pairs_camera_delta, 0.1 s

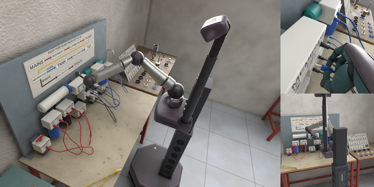R -397 -26 1374, -48 60 64, 35 -54 76, 1, tips 18 35 106, 19 57 108, 7 45 61, -10 44 55, -22 42 50. Base. Camera 1161, 14 -78 -62

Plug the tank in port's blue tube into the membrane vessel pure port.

position x=-10 y=-3 z=+2 rotation rx=-0.3 ry=+0.4 rz=-0.7 grip=-1 thumb thumb_x=+2 thumb_y=+17 thumb_z=-10 index index_x=+3 index_y=-17 index_z=-10 middle middle_x=+0 middle_y=+0 middle_z=+0 ring ring_x=+0 ring_y=+0 ring_z=+0 little little_x=+0 little_y=+0 little_z=+0
